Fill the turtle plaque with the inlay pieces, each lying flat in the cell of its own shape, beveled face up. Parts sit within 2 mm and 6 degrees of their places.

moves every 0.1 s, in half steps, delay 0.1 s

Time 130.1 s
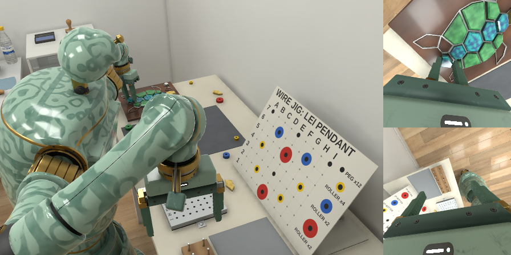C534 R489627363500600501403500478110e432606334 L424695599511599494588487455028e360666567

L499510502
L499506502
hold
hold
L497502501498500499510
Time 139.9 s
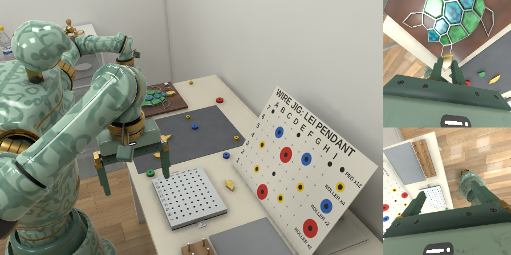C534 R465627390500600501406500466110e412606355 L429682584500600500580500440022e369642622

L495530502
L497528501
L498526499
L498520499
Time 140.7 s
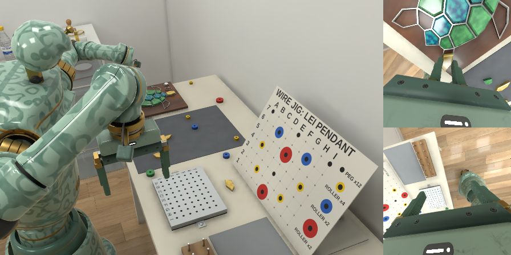C534 R465627391500600501406500466110e412606355 L428692584500600500580501440022e367645621

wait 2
L500504500
L502510501
L503512502
L502514501499502497500
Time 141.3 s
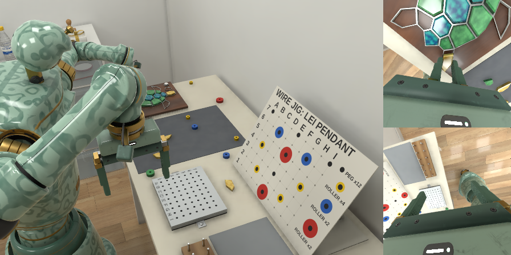C534 R465627391500600501406500466110e412606355 L428693584499600500580501440022e367645621

L500514500
L500512500500500500500
L500508500
L500506500
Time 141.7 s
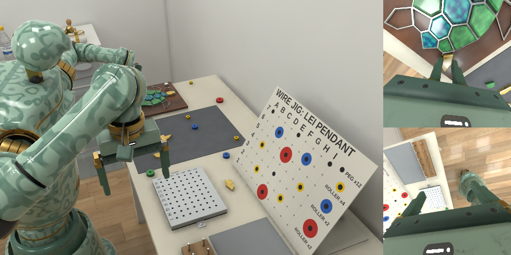C534 R464627391500600501406500466110e412606355 L429697584500600500580500440022e366646621

hold
hold
hold
L498500499500500500510
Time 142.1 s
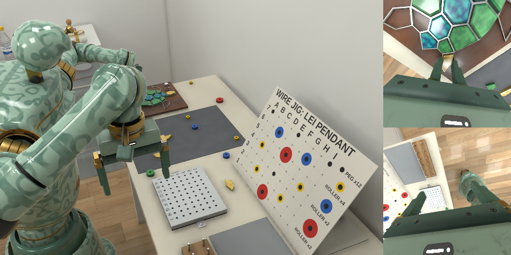C534 R465627391500600501406500466110e412606355 L429698584500600500580500440022e366646621

L498500499500500500506
hold
hold
L500494500
L499486502
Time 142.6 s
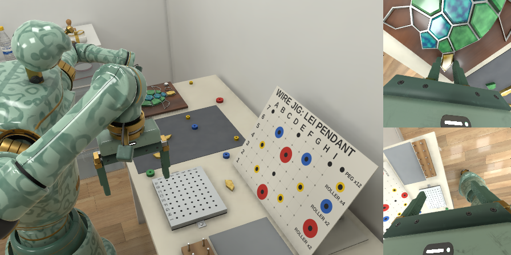C534 R465627391500600501406500466110e412606355 L429698584500600500580500440028e366646621

L501478498500498500500
L502470492500494500500
L512468479500486500518
L523472460500474500500
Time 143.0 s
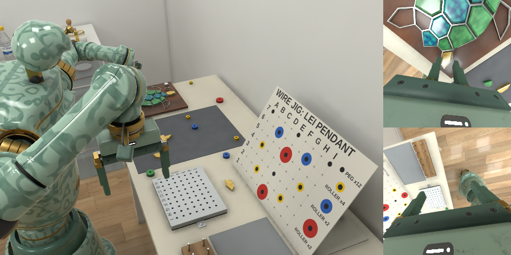C534 R465627391500600501406500466110e412606355 L429693584500600500581500441028e367645621

L536480440499460502500
L546490423497446501500
L553500411497438501500e624396472
L557506404497434501500e633410452
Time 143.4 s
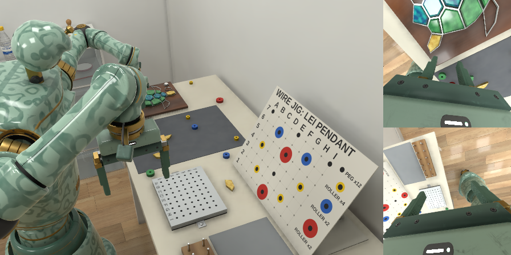C534 R465627391500600501406500466110e412606355 L437689572500600501595500467046e385627621

L554508409498438499500e620430442
L546512423498446499500e597452442
L534516441497460498500e571476453
L522516462497474498500
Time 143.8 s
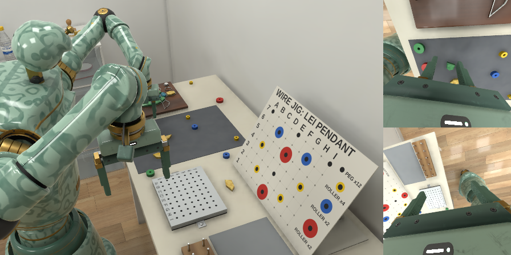C534 R465627390500600501406500466110e412606355 L448690554500600501600500508046e412610609

L514514480498486499500
L505510491
L501506498
L499502502498500499500
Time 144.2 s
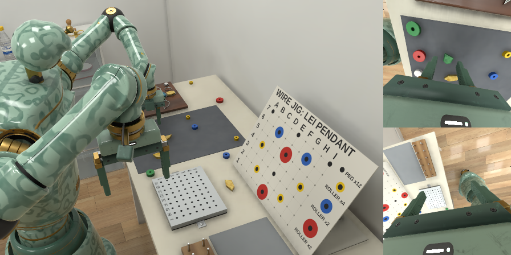C534 R465627390500600501406500466110e412606355 L452694547500600501597500525046e419609604

hold
hold
hold
hold
L503504499500502500491
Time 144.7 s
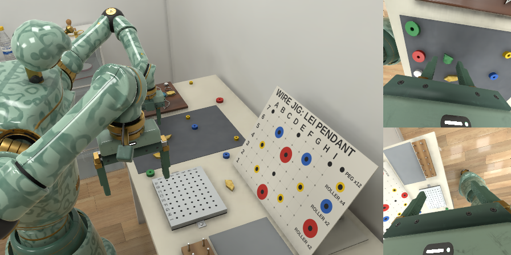C534 R465627390500600501406500466110e412606355 L452694547500600500597500525046e419609604

L505510498
L505516498500502500500
L503518499
L500518500
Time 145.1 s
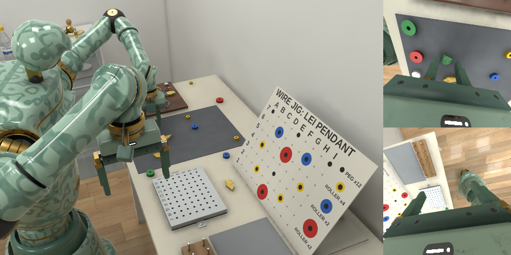C534 R465627390500600501406500466110e412606355 L453697547500600500597500524037e420610603

L500514500
L500510500
L498506499
hold
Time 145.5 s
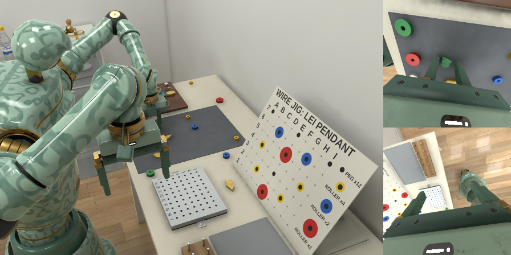C534 R465627390500600501406500466110e412606355 L454700547500600500597500524037e421612603

L499500502500500500479
hold
hold
hold
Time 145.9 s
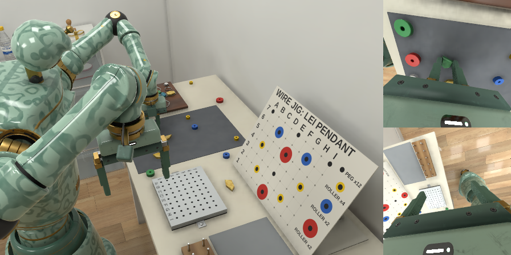C534 R465627390500600501406500466110e412606355 L453700547500600500597500524026e422612603

L498496499
L498488499
L499478502
L496464507500504500500e480492511
L491456516501508498500
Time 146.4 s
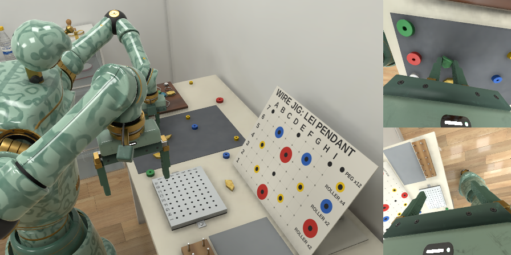C534 R465627390500600501406500466110e412606355 L453698547500600500597500524025e421611603

L483460538502514497500
L473468563500522496500
L461482588501534494500
L454494610502542492500
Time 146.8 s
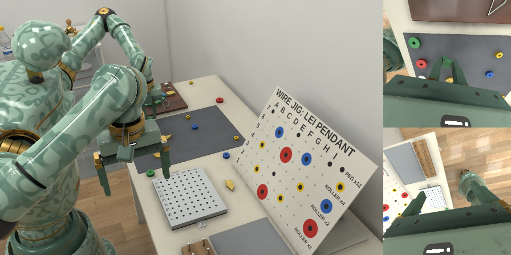C534 R465627390500600501406500466110e412606355 L450689555502600500599498513025e408611611

L449498618502546492500
L447500622502546492500
L447502622504546493500e362652493
L448504620504546493500
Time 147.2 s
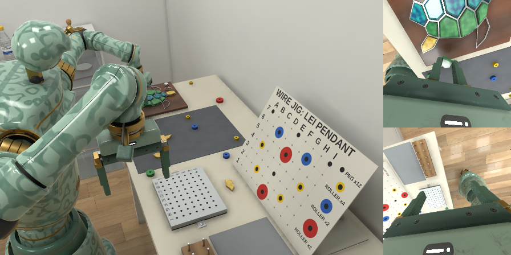C534 R464627391500600501406500466110e412606355 L439688580508600497597491480025e374638622

L452508609503540495500
L461508588502534497500
L471510564503524499500
L483508538502514501500
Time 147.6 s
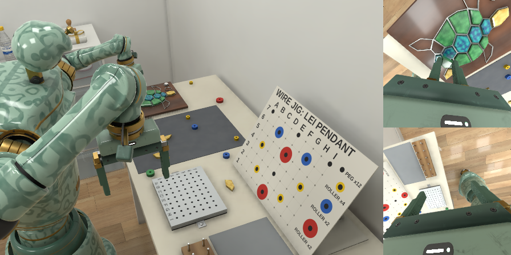C534 R464627390500600501406500466110e412606355 L428690603512599493586486451025e354660615

L492506518
L496504507
hold
hold
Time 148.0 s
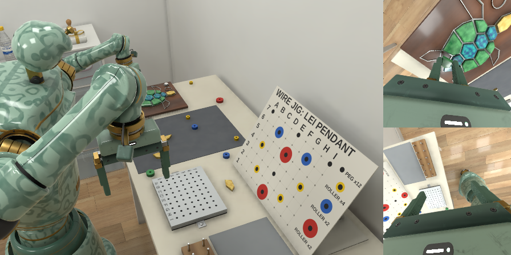C534 R465627391500600501406500466110e412606355 L426691608511599492583486445025e352663613

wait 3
L500504500
L500510500501502498500
L500514500
L501516498500502500500
